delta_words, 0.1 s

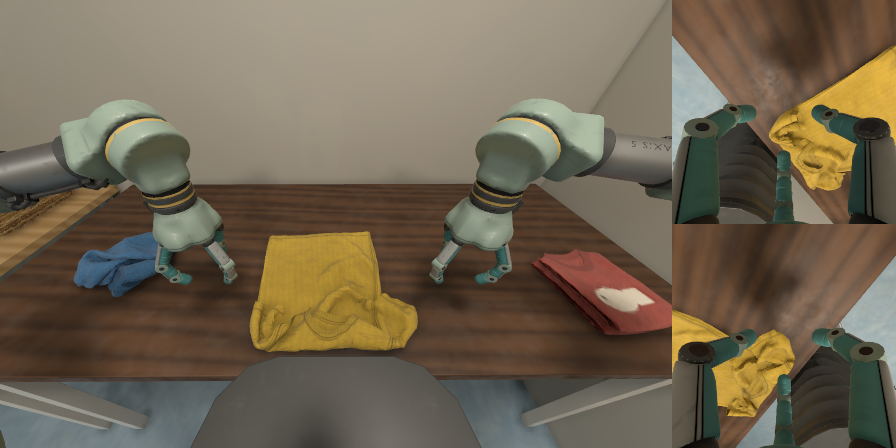R 226 338 272, 0 100 0, -1 0 -100, 71, tips 0 -43 146, 38 22 147, -38 22 147. L -236 339 271, 0 100 0, 0 0 100, 71, tips 0 44 146, 38 -22 147, -38 -22 146. Base. Head 0 40. Camera 1298, 0 65 76, 100 0 0

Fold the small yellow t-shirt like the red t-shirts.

R left 11 down 6 away 18 cw 2 close 28t500514497i482489495m518490495 L right 4 down 6 away 17 ccw 2 close 28t500486497i482511495m518510495 B500500500
